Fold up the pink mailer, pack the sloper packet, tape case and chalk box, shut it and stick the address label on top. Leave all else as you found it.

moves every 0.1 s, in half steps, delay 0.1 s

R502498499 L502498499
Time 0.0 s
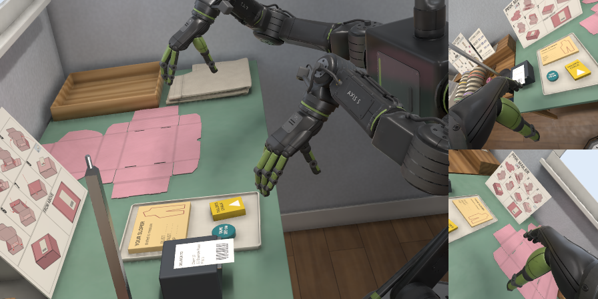C528 R458643629500600500406499467096t515488623i521606624m504606625r487607622l472604602e514639690 L508664527500600500595500533096t515512623i521394624m504394625r487393622l472396602e562629465

R503492498 L502492499
R503478498e500482500 L503480500e500482500
R503460500e499466498 L504462499e500466500
R503450500e499456498 L503450498e500456500
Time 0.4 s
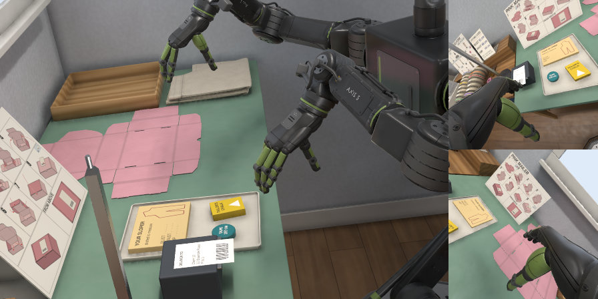C528 R458640629500600499406500467096t515488623i521606624m504606625r487607622l472604602e513637690 L508661527501600500595500533096t515512623i521394624m504394625r487393622l472396602e562627465

R503448498e498454497 L502448499e500454500
R503454498e499458498 L502456499e500458500
R502462499e501462502 L502462499e500462500
R502474499e505468506 L503476498e500470497
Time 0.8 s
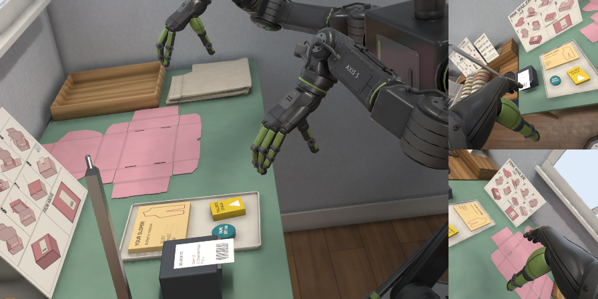C528 R458630629500600499406500467096t515488623i521606624m504606625r487607622l472604602e513628690 L508651527501600500595500533096t515512623i521394624m504394625r487393622l472396602e562618465

hold
L503498500
hold
hold
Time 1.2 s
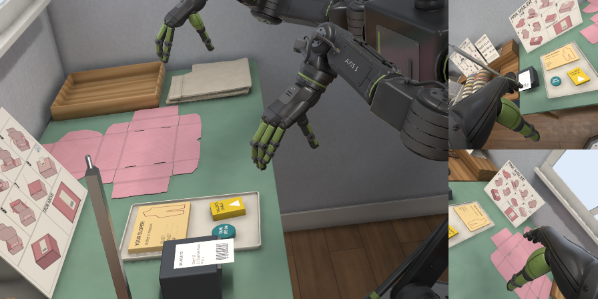C528 R458628629500600500406500467096t515488623i521606624m504606625r487607622l472604602e514624691 L508650527501600500595499533096t515512623i521394624m504394625r487393622l472396602e562614465

R504496499
B500498499
B501492495
B502482489
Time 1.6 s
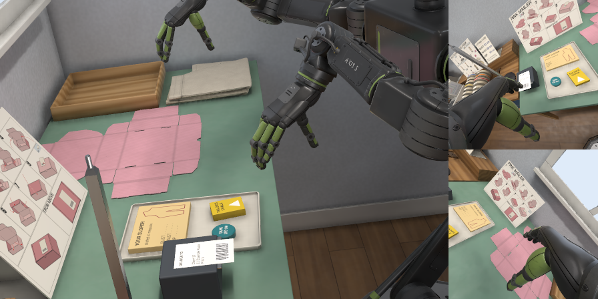C528 R458628630500600500405500467096t515488623i521606624m504606625r487607622l472604602e514624691 L508649528500600500595500532096t515512623i521394624m504394625r487393622l472396602e562614465

B503471482
B503461476
B503453471
B504447467
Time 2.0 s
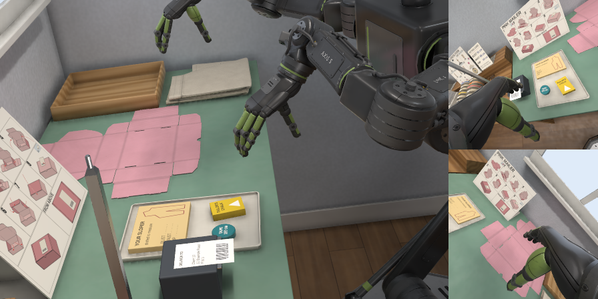C528 R455628650500600500404500473096t515488623i521606624m504606625r487607622l472604602e514624705 L499650545501600500596500527096t515512623i521394624m504394625r487393622l472396602e551614478

B504443465
B504440463
B504439462
B504439462
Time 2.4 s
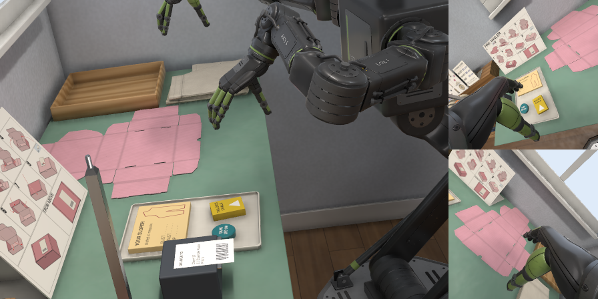C528 R454628688500600500401500484096t515488623i521606624m504606625r487607622l472604602e518624735 L486649579500600500599500516096t515512623i521394624m504394625r487393622l472396602e531614505

L503498500 B504443465
B504447468
B503454472
B503462476
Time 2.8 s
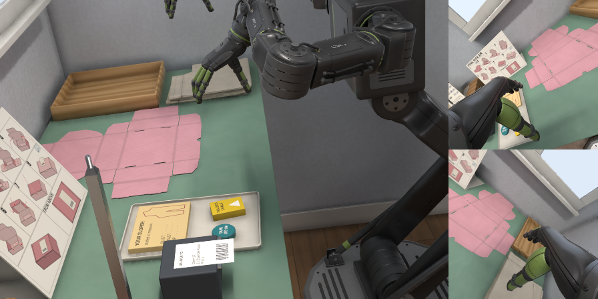C528 R456628726500600499400500494096t515488623i521606624m504606625r487607622l472604602e525624766 L477649614500600499600500506096t515512623i521394624m504394625r487393622l472396602e514614536

B502471482
B502481488
B501491494
hold
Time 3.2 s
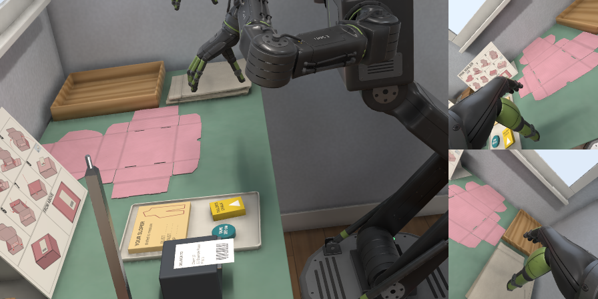C528 R459628742499600499400499499096t515488623i521606624m504606625r487607622l472604602e530624782 L474649630500600499600500501096t515512623i521394624m504394625r487393622l472396602e506614552

hold
hold
hold
hold
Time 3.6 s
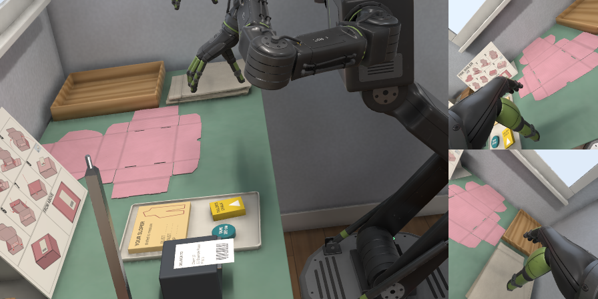C528 R459628741500600500400500499096t515488623i521606624m504606625r487607622l472604602e531624783 L474650629500600500600500501096t515512623i521394624m504394625r487393622l472396602e506614553

hold
hold
hold
hold
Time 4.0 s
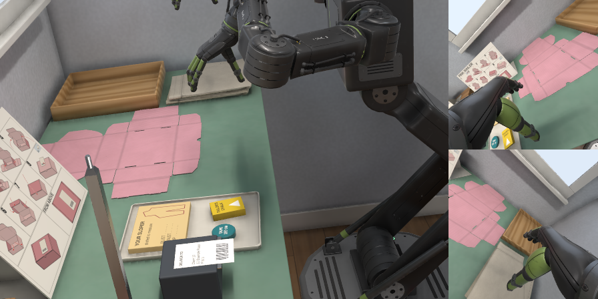C528 R459628742500600500400500499096t515488623i521606624m504606625r487607622l472604602e531624783 L474649630500600499600500501096t515512623i521394624m504394625r487393622l472396602e505614554

R502498496498500501500
R498498494496502501500
R497500490492504499500
R494500485487506500500
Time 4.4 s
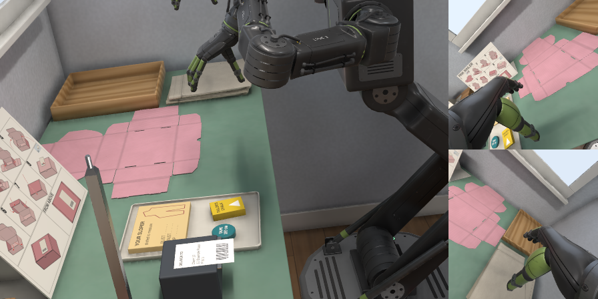C528 R458628741499600497400499500096t515488623i521606624m504606625r487607622l472604602e531624783 L474649630500600499600500501096t515512623i521394624m504394625r487393622l472396602e505614553

R493500480483508500500
R490500477479510498500
R488502474475512497500
R486500468470514497500
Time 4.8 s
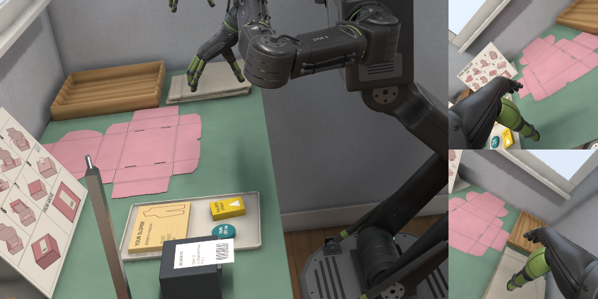C528 R456629737500599483400501506096t515488623i521606624m504606625r487607622l472604602e530625782 L474649630500600499600500501096t515512623i521394624m504394625r487393622l472396602e505614553

R483500465465516497500
R482498463461518495500
R479498463458520491500
R478496461454522489500
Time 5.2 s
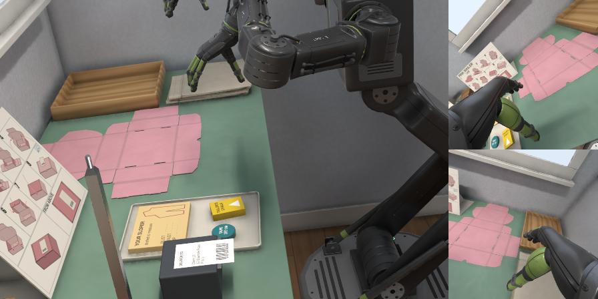C528 R452629729500591457402508517096t515488623i521606624m504606625r487607622l472604602e528627781 L474649630500600499600500501096t515512623i521394624m504394625r487393622l472396602e505614553

R477494460450526487500
R474492459446528485500
R473490461443528481500e490514493
R469486463437530477500e494516495
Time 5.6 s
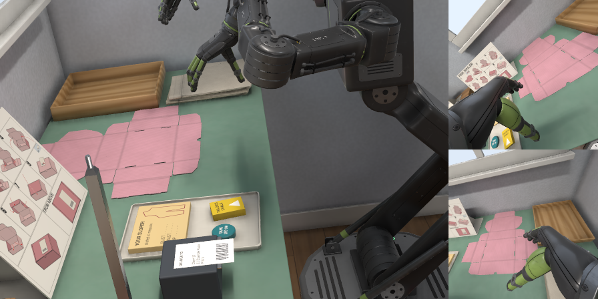C528 R446627719498568427408528529096t515488623i521606624m504606625r487607622l472604602e526630780 L474649630500600499600500501096t515512623i521394624m504394625r487393622l472396602e505614553

R467486467435532474500e492518493
R465486471433534468500
R461484475431534465500
R459486479427534460500
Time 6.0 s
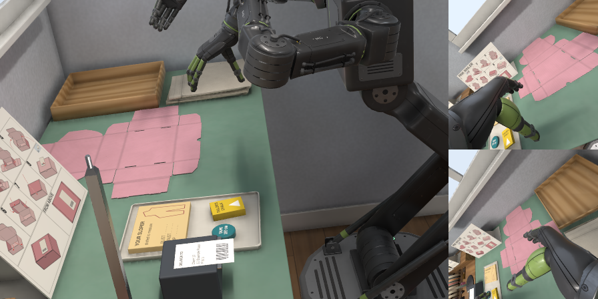C528 R438623712488527404425561527096t515488623i521606624m504606625r487607622l472604602e524634778 L474649630500600499600500501096t515512623i521394624m504394625r487393622l472396602e505614553

R455488484422536456500
R452490489418536452500
R450494490414532450500
R447500493409530446500e487532482
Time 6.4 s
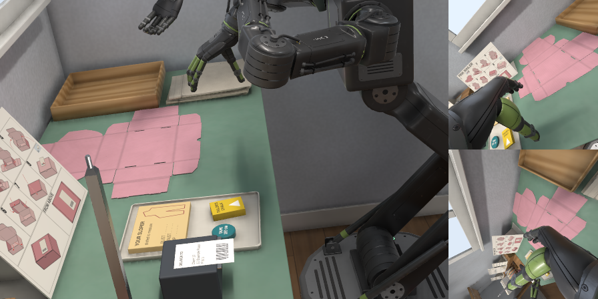C528 R427619709464478409455589496096t515488623i521606624m504606625r487607622l472604602e521640775 L474649630500600499600500501096t515512623i521394624m504394625r487393622l472396602e505614553

R443508491405528441500e487534480
R438518484397528437500e481540472
R437532473393524438500e478544464
R441546465394522440500e477544460
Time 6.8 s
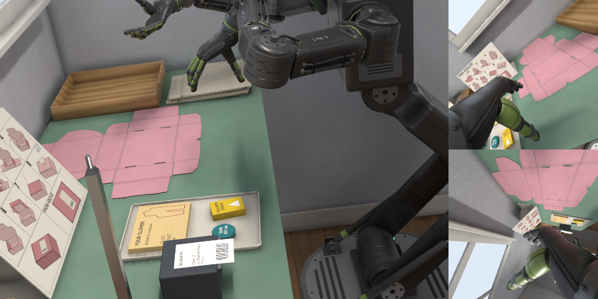C528 R412620708431448450488577437096t515488623i521606624m504606625r487607622l472604602e518648770 L474649630500600499600500501096t515512623i521394624m504394625r487393622l472396602e505614553

R449554459401520442500
R458562454409520446500
R465568454415522451500
R470572460419524453500
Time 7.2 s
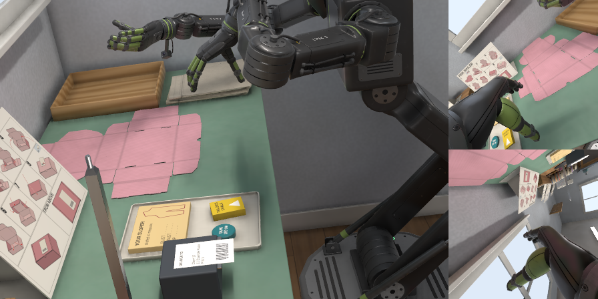C528 R400634701407464497496518402096t515488623i521606624m504606625r487607622l472604602e513657761 L474649630500600499600500501096t515512623i521394624m504394625r487393622l472396602e505614553

R475572471423528455500
R481568484427532460500e483522458
R484560502431536465500e483516460
R486546521434542472500e482510463
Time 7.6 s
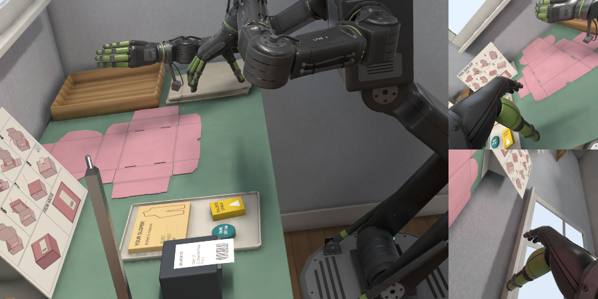C528 R394651698404502528473467410096t515488623i521606624m504606625r487607622l472604602e509664751 L474650629500600499600500501096t515512623i521394624m504394625r487393622l472396602e505614553

R489534538437546480500e483506468
R494516555440550490500e483500470
R499502568443554498500e482496473
R504494578445556504500e482492476
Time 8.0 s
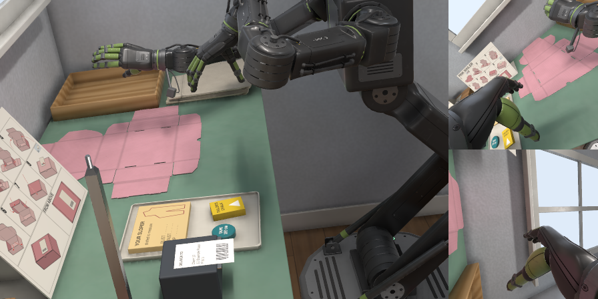C528 R392659708420533550442437449096t515488623i521606624m504606625r487607622l472604602e506665745 L474649629500600499600500501096t515512623i521394624m504394625r487393622l472396602e505614554

R509490588446560508500e482490476
R515490596448562507500e482486476
R520506600449564496500e479482476
R524530592451558475500e476478475
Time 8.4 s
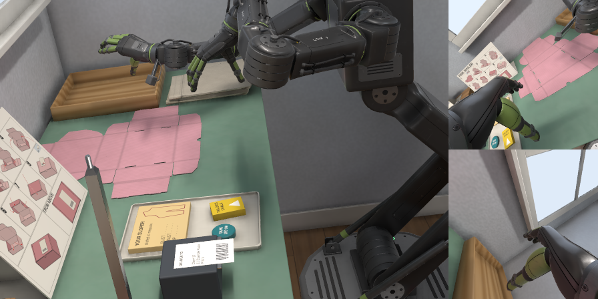C528 R395660728444555562434425506096t515488623i521606624m504606625r487607622l472604602e502663740 L474649629500600499600500501096t515512623i521394624m504394625r487393622l472396602e505614554

R524550562457538457500
R519554528464516449500
R515552504467498450500
R513546488469488456500
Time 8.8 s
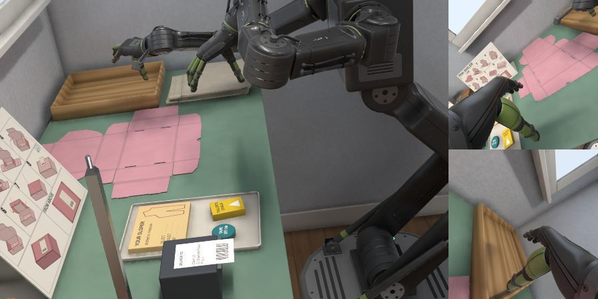C528 R400673738481584550420457541096t515488623i521606624m504606625r487607622l472604602e498660736 L474649630500600499600500501096t515512623i521394624m504394625r487393622l472396602e505614553

R513538480471482462500
R511530474472476466500
R509524468473474471500
R507518467473474478500e494496485
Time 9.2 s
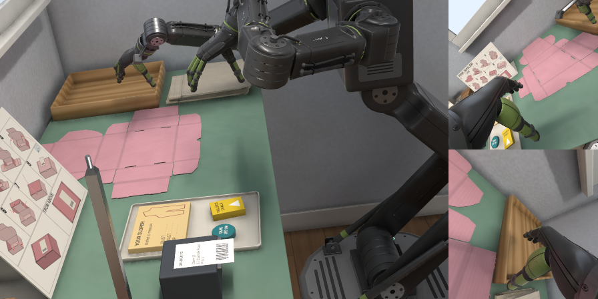C528 R403682732501596529406490534096t515488623i521606624m504606625r487607622l472604602e497657734 L474649629500600499600500501096t515512623i521394624m504394625r487393622l472396602e505614553

R509512466474476482500
R509508468476478485500
R507502470480478490500
R507500472482480493500
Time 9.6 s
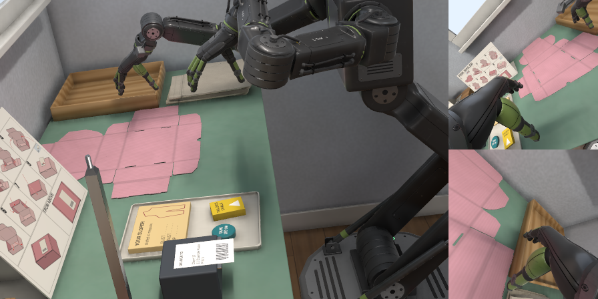C528 R405685724510599512402508517096t515488623i521606624m504606625r487607622l472604602e496656732 L474649629500600499600500501096t515512623i521394624m504394625r487393622l472396602e505614553

R506500475485484494500
R506498481486486495500
R504498485488488497500
R503496488492492499500
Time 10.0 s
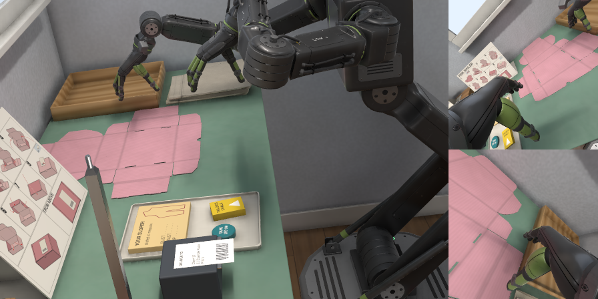C528 R406685719513599503401513503096t515488623i521606624m504606625r487607622l472604602e495656731 L474649629500600499600500501096t515512623i521394624m504394625r487393622l472396602e505614553

R504496492494496499500
R503496498497498500500
R503498500
hold
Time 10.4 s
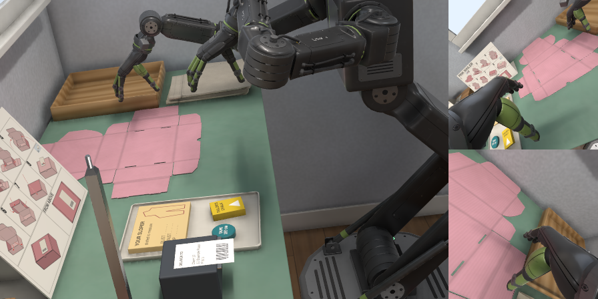C528 R406685717514599500401514499096t515488623i521606624m504606625r487607622l472604602e495655731 L474649629500600499600500501096t515512623i521394624m504394625r487393622l472396602e505614553

hold
hold
hold
R504496499
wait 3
L464518492499500498500
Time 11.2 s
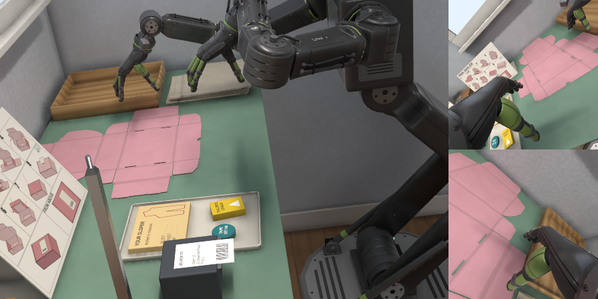C528 R406685717514599500401514500096t515488623i521606624m504606625r487607622l472604602e495656731 L474649629500600499600500501096t515512623i521394624m504394625r487393622l472396602e505614553

L425538484499500496500
L409550479501500494500
L409548479502500496500
R503496500 L412548479500500497500
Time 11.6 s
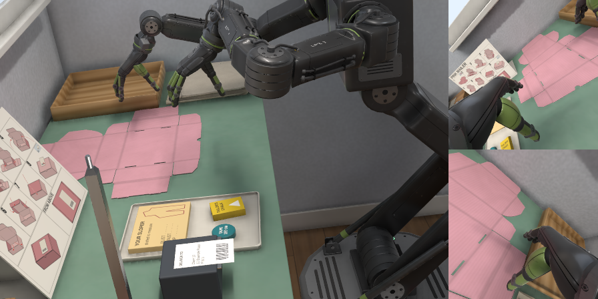C528 R406685717514599500401514500096t515488623i521606624m504606625r487607622l472604602e495656731 L459657627504600500600496501096t515512623i521394624m504394625r487393622l472396602e505619553

L413546481498500497500e488522514
L411546482499500496500e483518523
L410546480500500497500e479520526
L409548479500500497500
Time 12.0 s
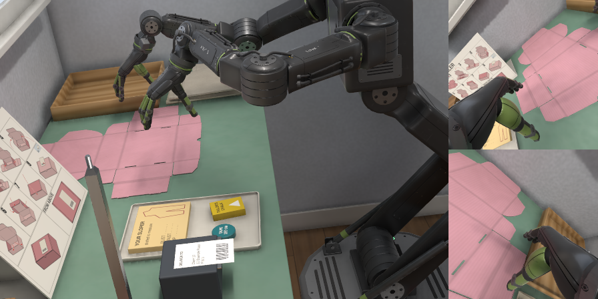C528 R406685718514599500401514500096t515488623i521606624m504606625r487607622l472604602e495656731 L440667623508600500600492501096t515512623i521394624m504394625r487393622l472396602e502624556

L410548480500500497500
L408546482500500497500
L411546482500500497500
L414544482499500498500
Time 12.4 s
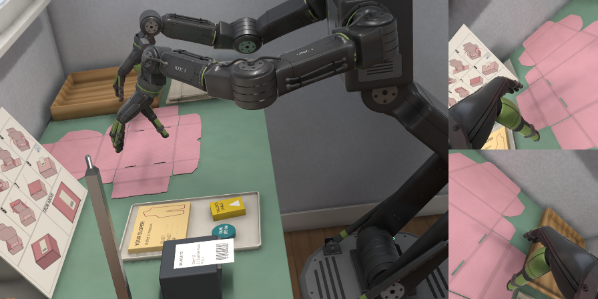C528 R406685717514599500401514500096t515488623i521606624m504606625r487607622l472604602e495656731 L420678619512599500599488500096t515512623i521394624m504394625r487393622l472396602e497629565

L420540483499500498500
L449528489
L482510496
hold
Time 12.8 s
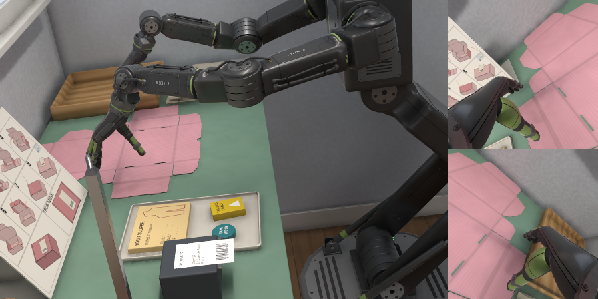C528 R406685718514599500401514500096t515488623i521606624m504606625r487607622l472604602e495656731 L406686616515599500599485500096t515512623i521394624m504394625r487393622l472396602e492633579

L502496499
L502498499500498500500
hold
R502500499 L503500500500500500500
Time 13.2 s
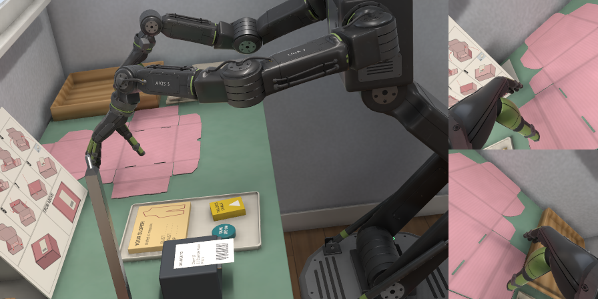C528 R406685718514599500401514500096t515488623i521606624m504606625r487607622l472604602e495656732 L406685616514599500599486501096t515512623i521394624m504394625r487393622l472396602e492633579

R502518499 L508516497
R502544499 L512538493
R502562496 L516552491500502500500e506522491
R500562497 L516554491
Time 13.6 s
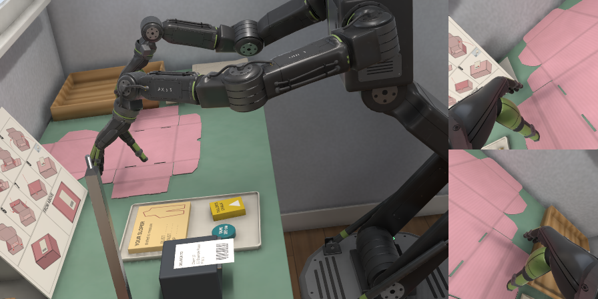C528 R406691717514599500401514500096t515488623i521606624m504606625r487607622l472604602e496658731 L407691615514599500599486501096t515512623i521394624m504394625r487393622l472396602e492635578

R502552499 L511548492
R504540499 L508540497
R504522499 L506522501
R506512501
